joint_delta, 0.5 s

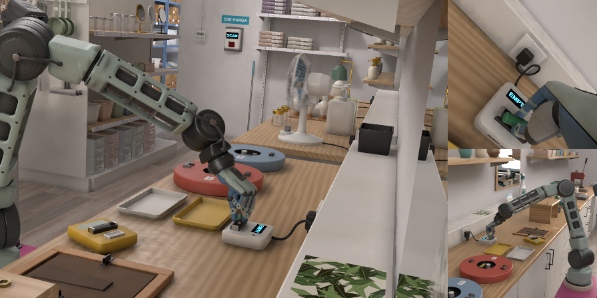R joints 30 17 54 108 -53 37 56, 863 57 912, 0 -7 -100, 100 -4 0, 1, tips 10 29 104, 14 48 106, 6 38 53, -9 36 47, -18 35 43. Camera 1155 -1060 1321, -29 93 -21, 95 31 8

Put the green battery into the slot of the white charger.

R414503434485458596676499t511532483i506469482m500500501r500499500l500500500
